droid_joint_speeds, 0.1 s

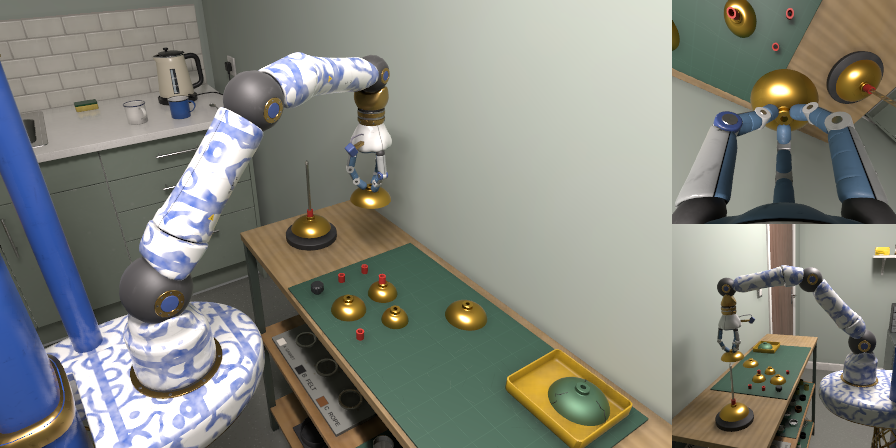R joints -4 34 14 67 -8 80 -67, 592 108 212, 0 0 -100, 12 99 0, 17, tips 0 -16 147, 14 8 146, -15 8 146. Torso joints 517. Base. Camera -52 -680 706, 49 71 -51, 81 -58 -3

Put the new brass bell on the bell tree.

[-0.33, 0.01, 0.15, -0.44, -0.08, 0.47, -0.07, 0.98, 0.000, 0.000, 0.000, 0.000, 0.000, 0.000, 0.000, 0.000, 0.000, 0.000, 0.000, 0.000, 0.00]
